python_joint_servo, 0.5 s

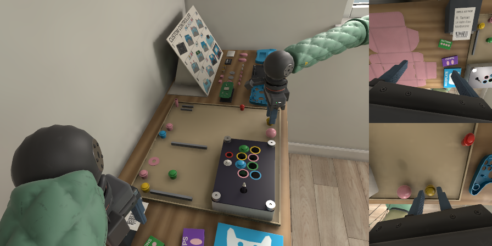R joints 82 58 -85 118 -96 89 30, 676 -266 839, 0 0 -100, 50 -87 0, 32. L joints 106 62 -93 105 100 -98 43, 741 393 1043, 0 0 -100, 0 -100 0, 110. Torso joints 550. Base. Camera 514 461 1447, 46 -61 -65, -84 -52 -11
right.servo_j([1.425, 1.012, -1.490, 2.062, -1.667, 1.561, 0.528])
right.gripper.move(0.032)
left.servo_j([1.853, 1.081, -1.632, 1.824, 1.743, -1.715, 0.752])
left.gripper.move(0.110)
torso.move(0.550)
base.move(0.000, 0.000, 0.000)

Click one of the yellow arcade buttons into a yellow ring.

right.servo_j([1.424, 1.010, -1.490, 2.062, -1.668, 1.561, 0.529])
right.gripper.move(0.000)
